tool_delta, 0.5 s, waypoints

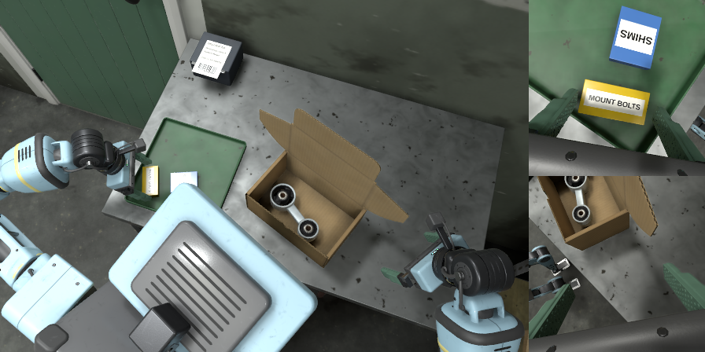R 285 936 220, -26 90 35, 79 0 61, 110. L -318 1124 465, 39 92 3, 8 -1 -100, 93. Base. Camera 1161, -1 92 39, 100 1 0

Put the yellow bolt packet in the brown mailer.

R500500500 L496500517500500500500 B500500500
